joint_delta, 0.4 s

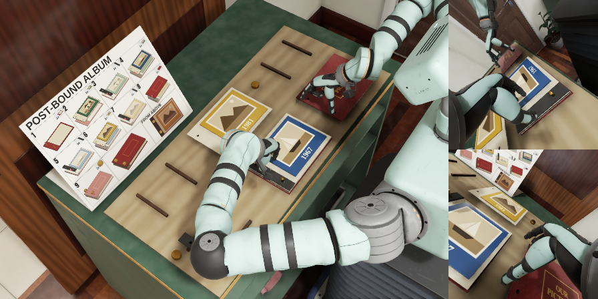R joints 74 74 -81 141 56 -77 126, 410 -145 78, 0 25 -97, 100 1 0, 57, tips 13 -8 104, 13 87 104, 6 36 62. L joints 73 63 -71 117 113 -57 -11, 410 92 73, -3 1 -100, -2 100 1, 23, tips 13 -14 104, 13 -64 106, 5 -37 62. Torso joints 222. Base. Camera -5 711 1226, 38 -42 -82, -80 -60 -6

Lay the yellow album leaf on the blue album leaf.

R508485503462511519474500t500500500i500501500m500500500 L417480602485444454600524t500519500i500481500m500500500 B500500500
